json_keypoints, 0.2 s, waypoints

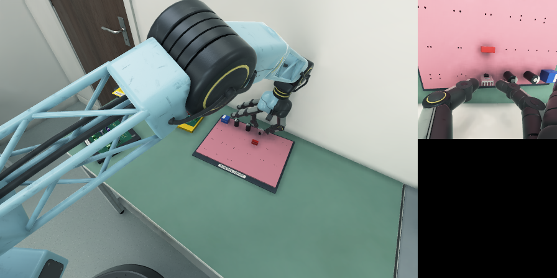R 720 -582 57, 7 15 -99, 42 89 16, 31, tips 0 -28 176, 30 125 157, 0 26 178, -30 124 157. Camera 96 -399 674, 66 4 -75, 7 -100 1
{"arm": {"points": [712.1, -599.9, 175.1, 709.4, -605.1, 52.6, 731.0, -559.6, 60.8], "thumb": [0.0, -28.1, 175.8], "index": [30.3, 124.8, 156.9], "middle": [0.0, 26.2, 177.7], "ring": [-30.3, 124.3, 157.3]}}

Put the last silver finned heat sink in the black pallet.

{"arm": {"points": [711.9, -599.8, 169.0, 709.3, -605.3, 46.4, 731.1, -559.7, 54.6], "thumb": [0.0, -27.4, 175.7], "index": [30.3, 124.0, 156.7], "middle": [0.0, 25.4, 177.7], "ring": [-30.3, 124.8, 156.7]}}
